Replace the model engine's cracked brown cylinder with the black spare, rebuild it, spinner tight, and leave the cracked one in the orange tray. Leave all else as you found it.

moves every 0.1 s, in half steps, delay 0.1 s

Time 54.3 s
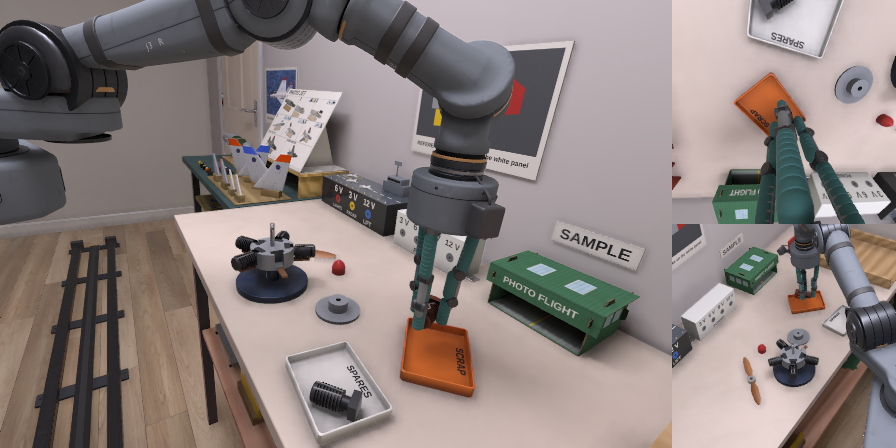C521 R543573348499600500402499518030e488482356

R510516499499504498500
hold
hold
R498500501
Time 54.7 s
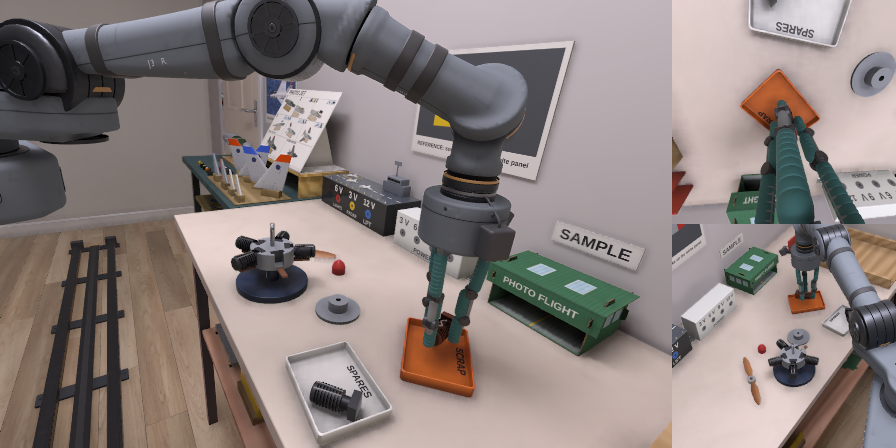C521 R546578347500600500403500523030e490488355

hold
hold
R502520499
R500538500
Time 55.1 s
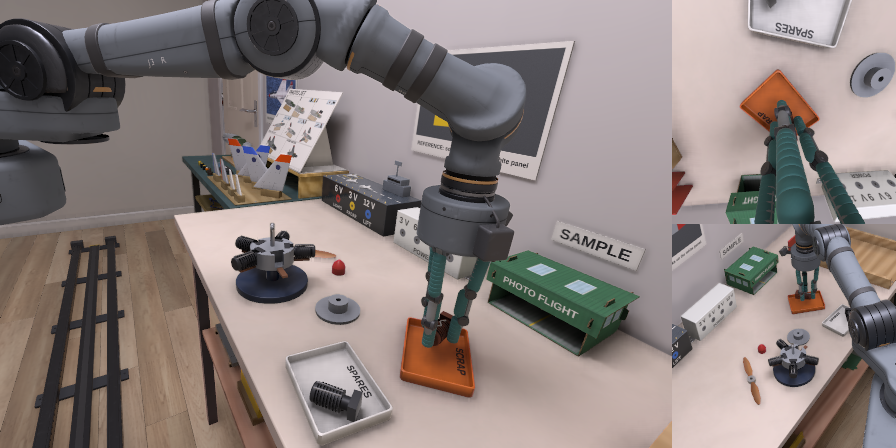C521 R546578347500600500403500523030e489488355

R500538500
R501522502
R500510500
hold
